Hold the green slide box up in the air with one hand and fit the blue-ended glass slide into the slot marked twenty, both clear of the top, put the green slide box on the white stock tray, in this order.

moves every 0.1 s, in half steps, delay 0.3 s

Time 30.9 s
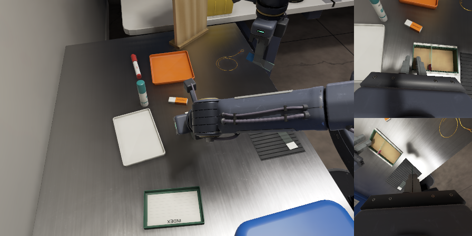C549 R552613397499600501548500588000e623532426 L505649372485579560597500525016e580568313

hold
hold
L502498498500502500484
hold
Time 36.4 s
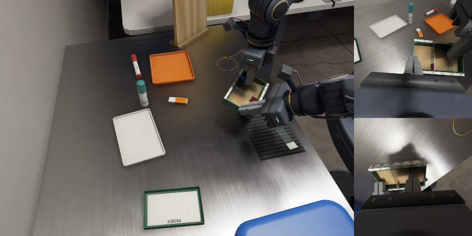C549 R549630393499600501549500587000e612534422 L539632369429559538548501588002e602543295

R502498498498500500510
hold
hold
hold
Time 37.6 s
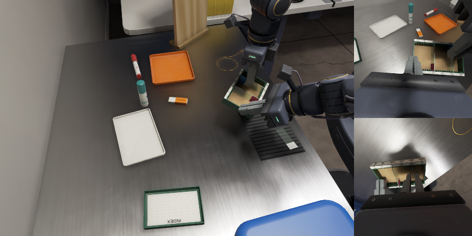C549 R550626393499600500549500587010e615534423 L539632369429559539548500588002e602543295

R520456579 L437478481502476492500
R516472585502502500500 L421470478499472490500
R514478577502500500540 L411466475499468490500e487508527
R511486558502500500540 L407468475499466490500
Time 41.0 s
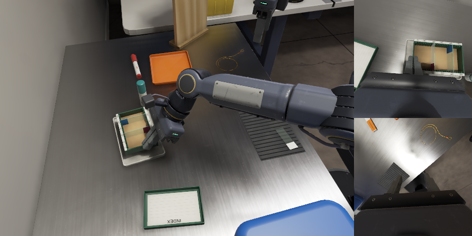C549 R557606417499600500549500587060e634532429 L474648352441579481468499595002e573587322

hold
hold
hold
hold
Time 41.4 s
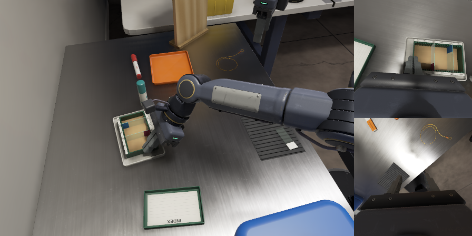C549 R557606417499600500549500587060e634532429 L473652352441579481468499595002e573589323

hold
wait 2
L504490500
L504478500
L504458498
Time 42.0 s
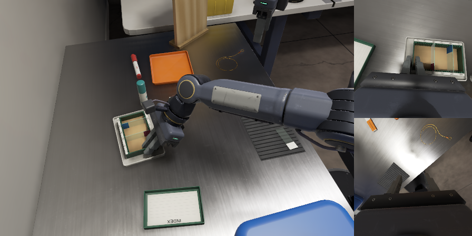C549 R557606417499600500549500587060e634532429 L473652352441579481468499595012e573589323

L506444498
L514428503
L526416507500500500540
L535418510500500500540
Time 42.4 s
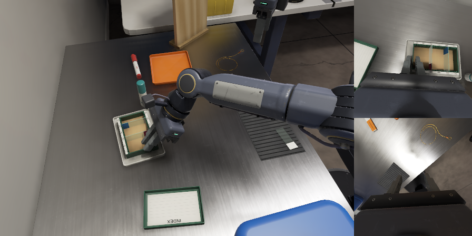C549 R557606417499600500549500587060e634532429 L474646352441579481468499595012e573586322

L537430510500500500540
L530452506500500500540
L520468505500500500540
L510484501500500500530
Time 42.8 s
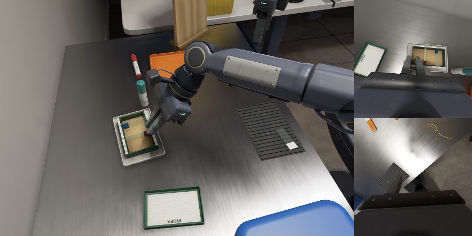C549 R557606417499600500549500587060e634532429 L478632354441579481468499595012e577576320

hold
hold
hold
hold
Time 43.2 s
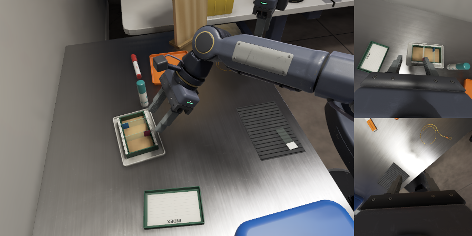C549 R557606417499600500549500587060e634532429 L482624355441578481468499595060e580570319

hold
hold
hold
hold
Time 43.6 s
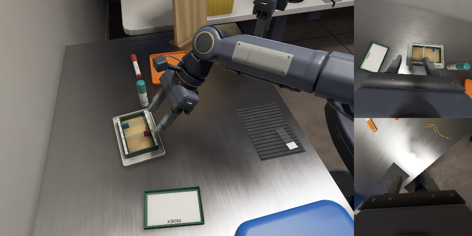C549 R557606417499600500549500587060e634532429 L482625355441579481468499595060e580570319

hold
hold
hold
hold
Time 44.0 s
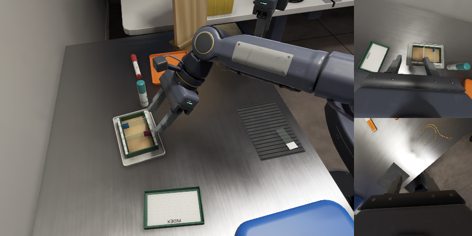C549 R557606417499600500549500587060e634532429 L482625355441579481468499595060e580571319

done
